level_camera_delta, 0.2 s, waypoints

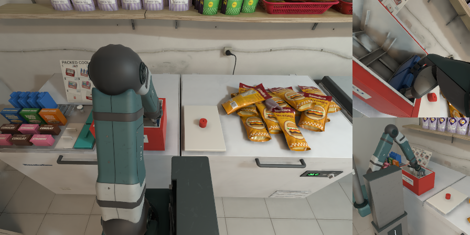R -103 683 582, 3 100 -1, 2 0 100, 38, tips 16 12 124, 15 86 125, 6 44 72. Base. Head -90 48. Camera 865, 0 74 67, 100 0 0

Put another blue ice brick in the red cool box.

R500485500500500500499t500499500i500498500m500500503 B500500500
